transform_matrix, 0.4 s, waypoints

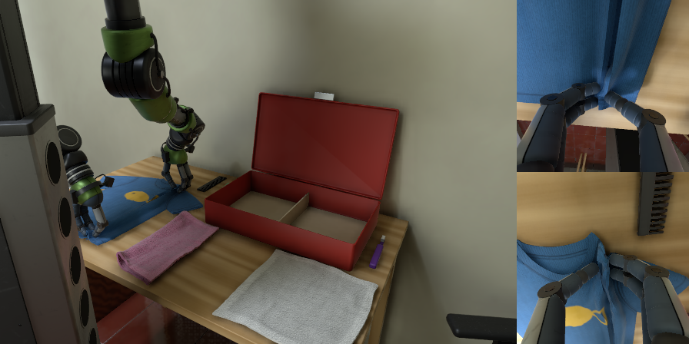R 431 -310 16, -2 -2 -100, -70 -71 3, 14, tips 0 -14 143, 12 17 145, -12 17 145. L 202 -85 15, 2 2 -100, -70 -71 -3, 6, tips 0 11 142, 12 -12 144, -12 -13 144. Base. Camera -679 -292 527, 89 -24 -39, -25 -97 2
right matrix: 0.709 -0.705 -0.015 0.431 -0.705 -0.709 -0.020 -0.310 0.003 0.025 -1.000 0.016; gripper: 0.014; thumb: 0.000 -0.014 0.143; index: 0.012 0.017 0.145; middle: -0.012 0.017 0.145
left matrix: 0.713 -0.701 0.021 0.202 -0.702 -0.712 0.018 -0.085 0.002 -0.027 -1.000 0.015; gripper: 0.006; thumb: 0.000 0.011 0.142; index: 0.012 -0.012 0.144; middle: -0.012 -0.013 0.144
base: 0.000 0.000 0.000

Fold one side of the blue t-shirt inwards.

right matrix: 0.710 -0.704 -0.017 0.431 -0.704 -0.710 -0.020 -0.310 0.002 0.027 -1.000 0.014; gripper: 0.033; thumb: 0.000 -0.026 0.146; index: 0.012 0.024 0.147; middle: -0.012 0.024 0.146
left matrix: 0.713 -0.701 0.020 0.202 -0.702 -0.712 0.019 -0.084 0.001 -0.027 -1.000 0.014; gripper: 0.034; thumb: 0.000 0.028 0.147; index: 0.012 -0.024 0.147; middle: -0.012 -0.025 0.147
